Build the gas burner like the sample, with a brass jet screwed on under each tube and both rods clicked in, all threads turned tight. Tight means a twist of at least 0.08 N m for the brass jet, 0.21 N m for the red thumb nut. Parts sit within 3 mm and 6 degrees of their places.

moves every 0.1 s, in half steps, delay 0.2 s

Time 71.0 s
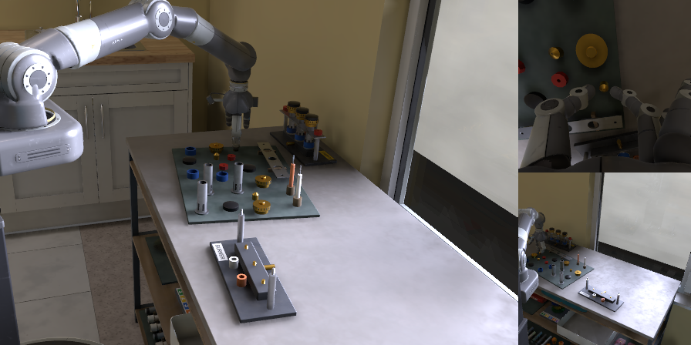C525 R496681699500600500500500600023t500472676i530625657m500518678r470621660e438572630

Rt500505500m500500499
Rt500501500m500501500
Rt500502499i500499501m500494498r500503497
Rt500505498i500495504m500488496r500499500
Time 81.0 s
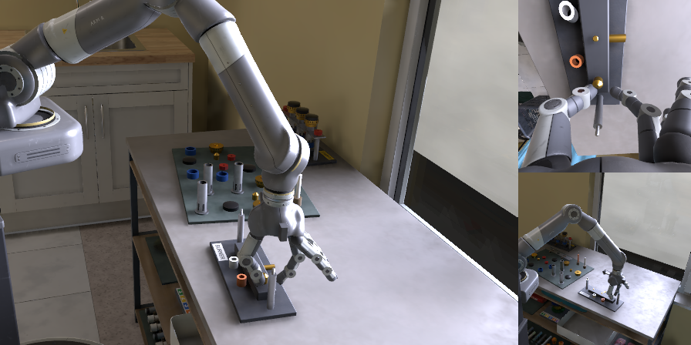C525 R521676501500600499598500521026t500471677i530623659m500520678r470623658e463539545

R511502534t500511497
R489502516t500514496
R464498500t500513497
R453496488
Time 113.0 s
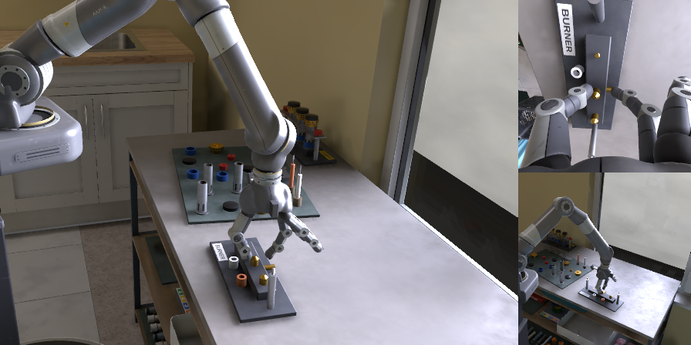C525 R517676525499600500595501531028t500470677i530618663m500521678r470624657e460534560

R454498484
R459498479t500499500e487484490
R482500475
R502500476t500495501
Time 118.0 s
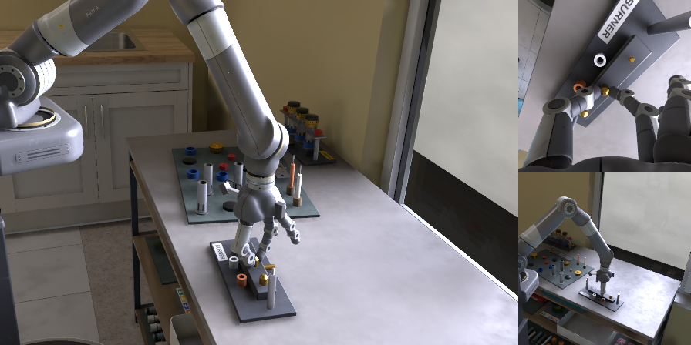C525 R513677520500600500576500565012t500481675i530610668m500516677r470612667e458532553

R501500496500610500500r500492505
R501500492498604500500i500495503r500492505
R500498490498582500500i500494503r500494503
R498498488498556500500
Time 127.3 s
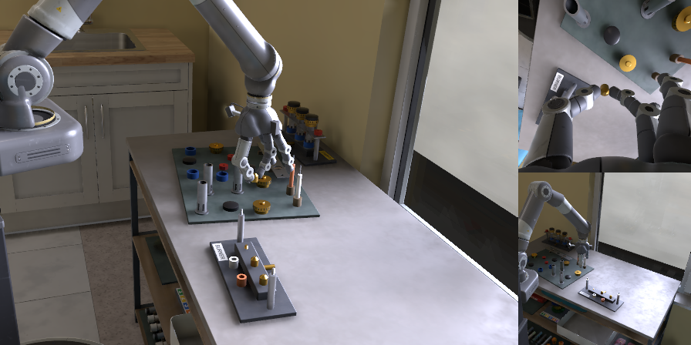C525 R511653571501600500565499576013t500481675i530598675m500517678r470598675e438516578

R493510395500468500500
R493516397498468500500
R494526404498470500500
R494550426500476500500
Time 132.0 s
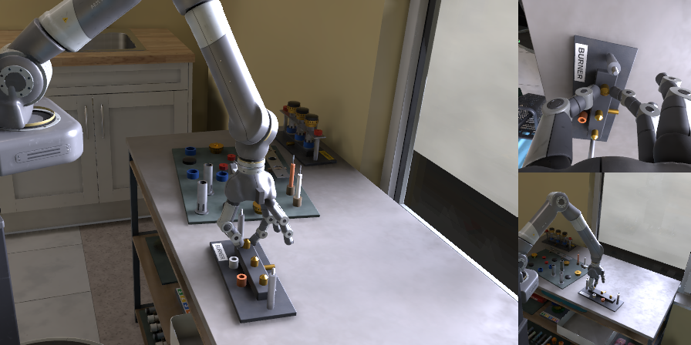C525 R508676536500600500591500541018t500478676i530595676m500520678r470595676e455529565

Ri500510495r500510495
R500500502t500499500i500519490m500501500r500517491
R493500519i500523486r500520488
R483500532500502500500r500516489
R475500514r500514489
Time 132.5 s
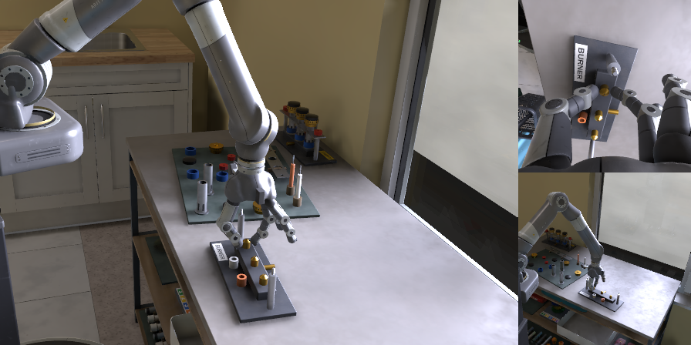C525 R508676538500600500591500541021t500477676i530612667m500521678r470609669e454528566

R474500488i500505496r500510492
R488500474e499498492
R506500475i500505496
R509500469i500505496
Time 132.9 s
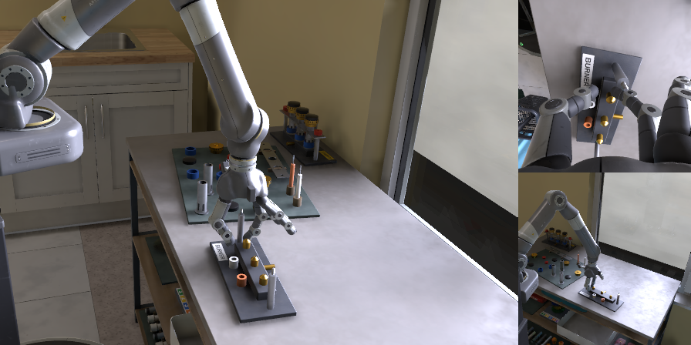C525 R503676538500600501592499540023t500477676i530619662m500523678r470623658e453526566

R507500461i500504496r500501499
R498502463m500492498
R498502475i500504497m500487497
R515502492i500503497m500485497
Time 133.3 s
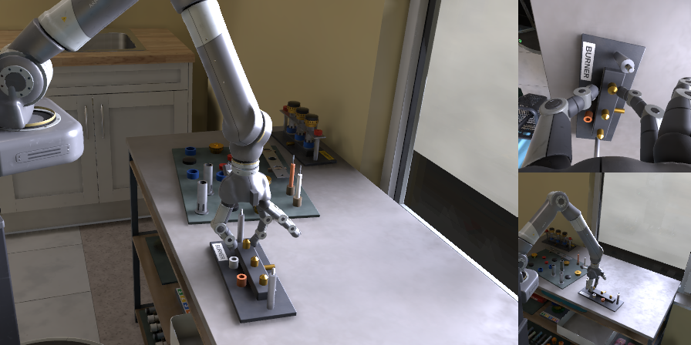C525 R505676532501600500591499540031t500477676i530621660m500531680r470624657e454527563

R534500506i500504496m500486496
R542500515i500502499m500492498
R538500518m500501500
R515500521m500505501
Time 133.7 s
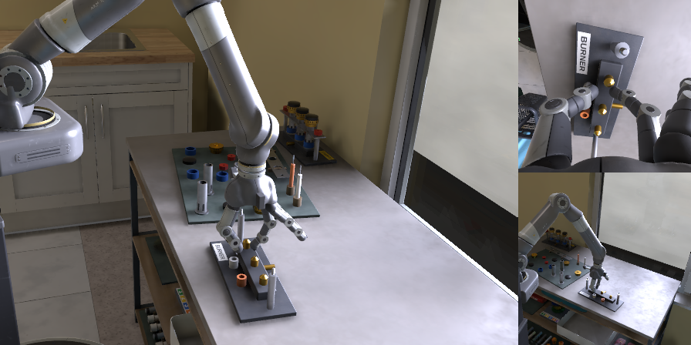C525 R511676532500600500592500540016t500477676i530625657m500516676r470624657e456530564

R498500526m500505502
R494500536
R495500546i500501499m500502501
R501500547t500507498
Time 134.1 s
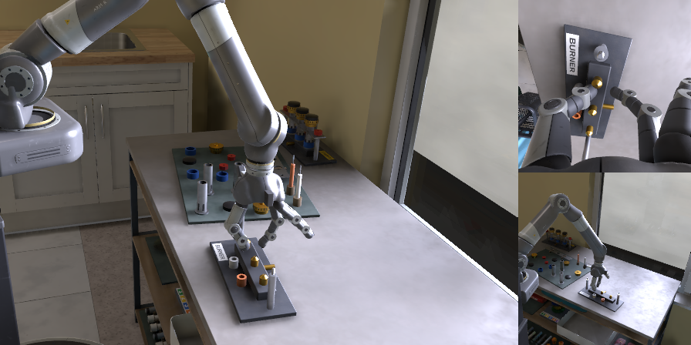C525 R512676535500600499592500540027t500471677i530623658m500521678r470624657e456531566

R502502537t500512498
R488502512t500514497i500502498
R467500491t500513497
R457498479t500509497
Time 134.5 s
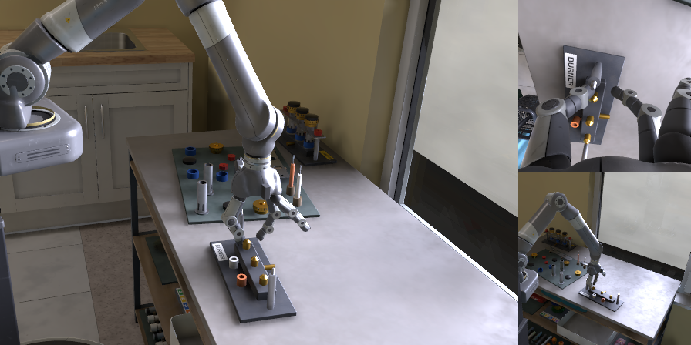C525 R510676543500600500592500540024t500475677i530623659m500522678r470624657e455530570

R462498475t500501500
R484500475t500496501
R504500476
R509500469m500498499
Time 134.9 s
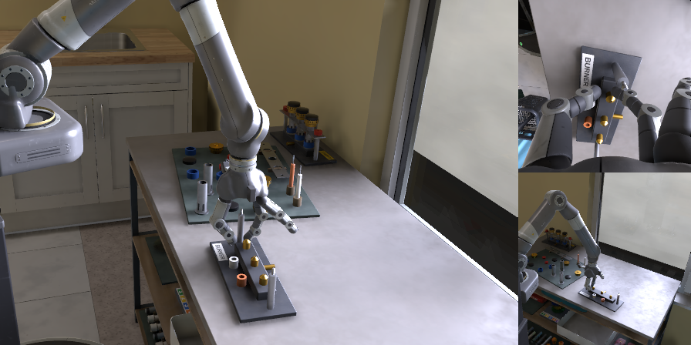C525 R503676538500600500591499540019t500480675i530623659m500523679r470624657e453526566

R506500463
R498502463m500491498
R498502473m500487497
R515500492m500485496
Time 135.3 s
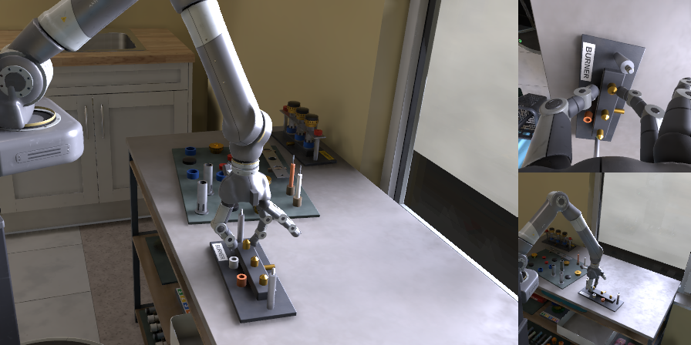C525 R505676532501600500591499540031t500477676i530623659m500531680r470624657e454527562

R534500506m500485496
R540500515m500491497e515522521
R538500518m500501501
R517500523m500505502
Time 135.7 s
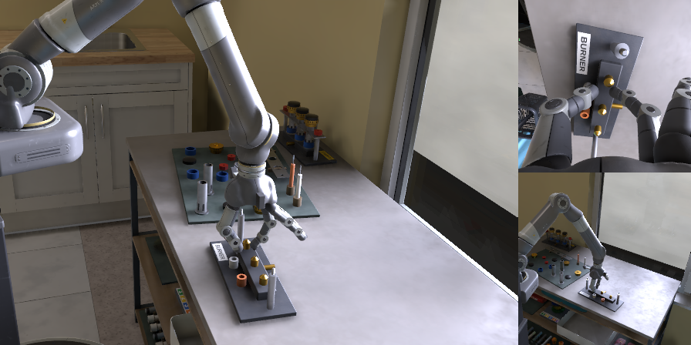C525 R511676532500600500592500540016t500477676i530623659m500516676r470624657e456530564

R498500524m500506502
R494500536
R497500546
R501502547t500506498
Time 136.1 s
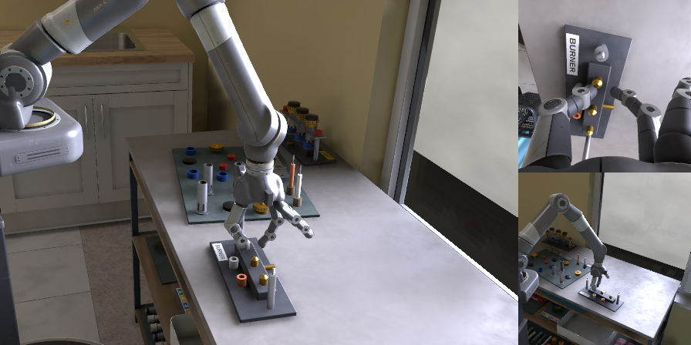C525 R512676535500600499592500540026t500471677i530623659m500521678r470624657e456531567

R502504537t500512497
R488502514t500515497
R465500492t500514497
R455498478
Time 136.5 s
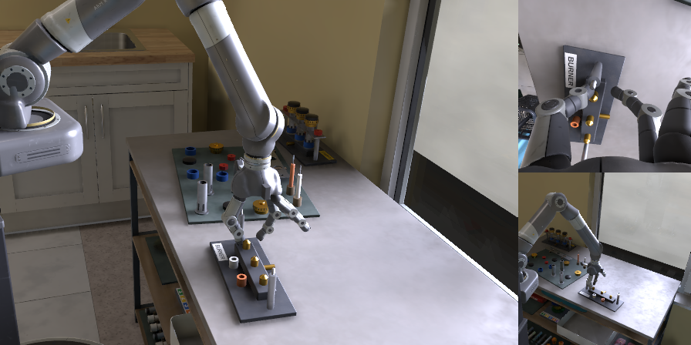C525 R510676543500600500592500540024t500474676i530623659m500521678r470624657e455530570

R464498474t500501500
R486500475t500496501
R504500476
R507500469t500496501
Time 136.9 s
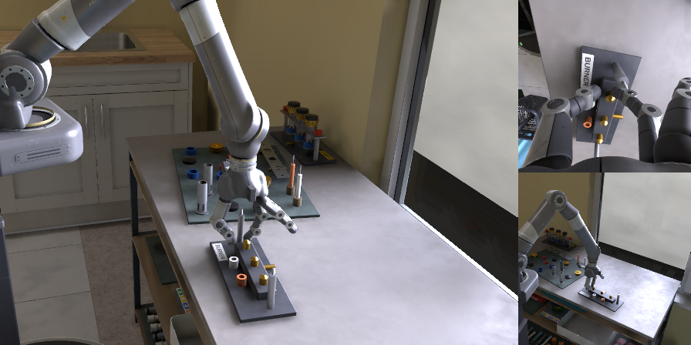C525 R503676538500600500591499540019t500480675i530623659m500523678r470624657e453526566

R504500462m500496499
R500502464m500491498
R498502473m500487497
R515502492m500485496
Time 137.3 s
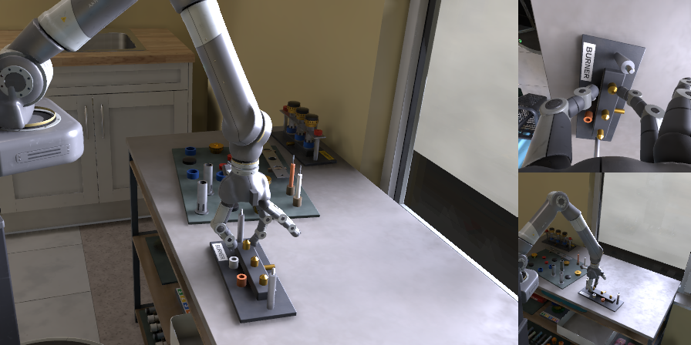C525 R505676532501600500591499540031t500477676i530623659m500532680r470624657e454527562

R532500505m500485496
R525500506m500490497
Rm500501501
Rm500505502
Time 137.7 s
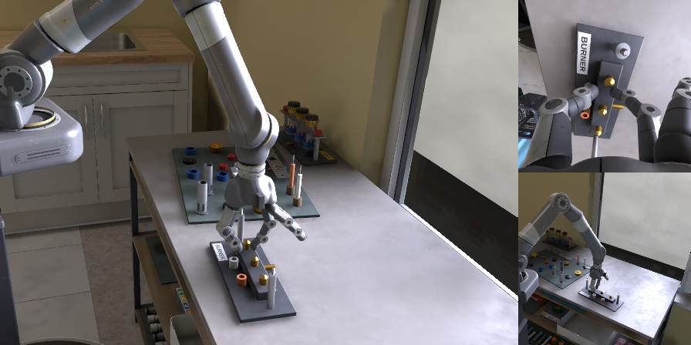C525 R510676532500600500592500540016t500477676i530623659m500516676r470624657e456530563

Rm500506502
R502500502
hold
R502500500
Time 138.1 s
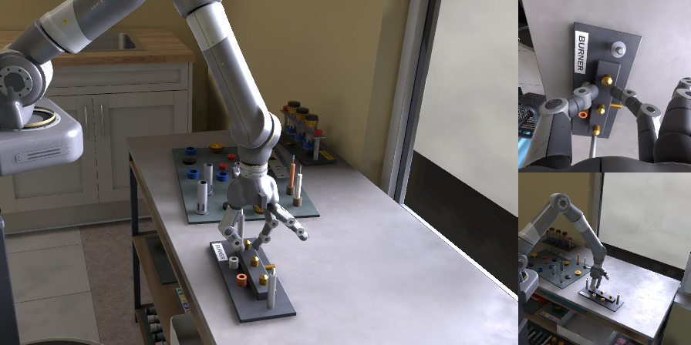C525 R510676532500600500592500540020t500477676i530623659m500520678r470624657e456530563

R502500500
hold
hold
R515502509
